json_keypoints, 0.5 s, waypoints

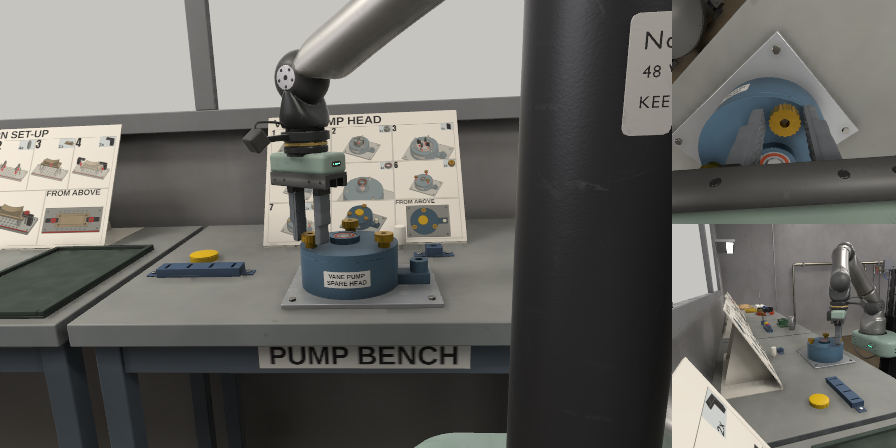R 463 325 96, 0 0 -100, 59 81 0, 35. Camera -237 225 272, 97 9 -22, 8 -100 -4
{"arm": {"points": [463.2, 324.4, 216.4, 446.7, 302.5, 96.4, 479.2, 346.7, 96.4]}}

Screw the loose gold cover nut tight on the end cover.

{"arm": {"points": [463.7, 324.7, 216.5, 477.5, 301.0, 96.5, 449.7, 348.3, 96.5]}}
